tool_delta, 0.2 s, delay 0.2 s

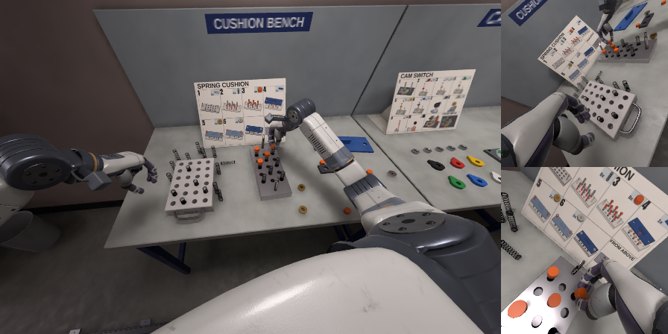R 104 502 560, -8 99 -15, -29 12 95, 15, tips 15 31 124, 24 61 125, 7 61 126, -10 43 56, -22 42 51. L -300 394 273, 0 100 0, -37 0 -93, 25, tips 15 -27 124, 24 -67 125, 6 -67 126, -10 -40 66, -21 -39 59. Base. Camera 587, 0 76 65, 100 0 0

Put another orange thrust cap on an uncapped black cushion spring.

R499501507487486499485t501515496i499494498m500492497r500499500l500500500 L500500500500500500501t500500500i500500500m500500500r500500500l500500499 B500500500
